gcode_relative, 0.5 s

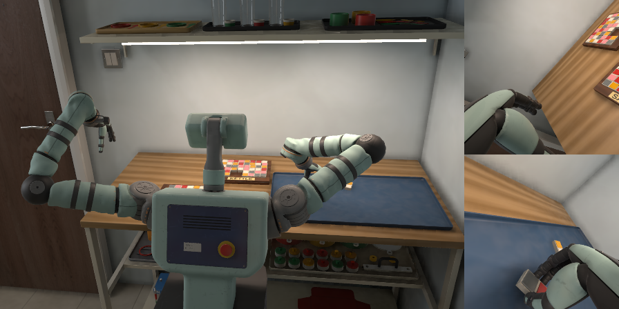R 501 -308 871, 0 0 -100, 48 -88 0, 20, tips 13 23 104, 17 55 106, 3 56 105. L 334 419 1092, 0 0 -100, -100 0 0, 81, tips 13 10 103, 18 -89 104, 3 -90 105. Base. Camera -914 -233 1643, 90 15 -41, 15 -99 -3

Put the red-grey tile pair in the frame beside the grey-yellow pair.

T1 G91 G1 X2.0 Y6.0 Z9.0 A0.0 B0.1 C-0.5 S5.1
